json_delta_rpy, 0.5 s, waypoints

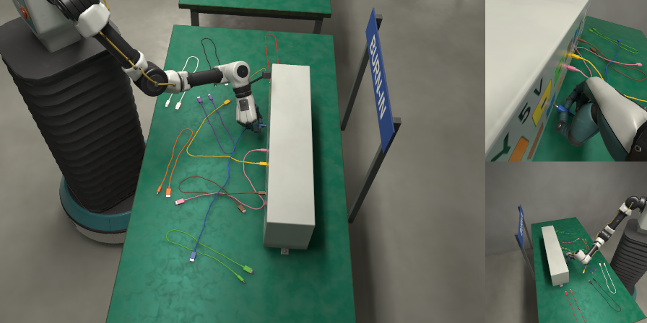R 410 -552 36, 32 -29 -90, -71 -70 -3, 1, tips 20 34 107, 19 54 108, 6 46 62, -10 44 55, -22 42 51. Base. Camera -356 -1307 1344, 39 42 -82, 77 -64 3

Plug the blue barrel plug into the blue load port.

{"arm": {"position": {"x": -0.3, "y": 1.6, "z": 0.4}, "rotation": {"roll": -0.4, "pitch": -0.4, "yaw": 0.7}, "grip": 0.00, "thumb": {"thumb_x": -1.0, "thumb_y": 10.0, "thumb_z": -7.0}, "index": {"index_x": 3.0, "index_y": -14.0, "index_z": -10.0}, "middle": {"middle_x": 0.0, "middle_y": 0.0, "middle_z": -0.4}, "ring": {"ring_x": -0.1, "ring_y": 0.2, "ring_z": -0.5}, "little": {"little_x": 0.2, "little_y": 0.0, "little_z": 0.1}}, "base": {"forward": -0.1, "left": 0.1, "turn_left": 0.0}}
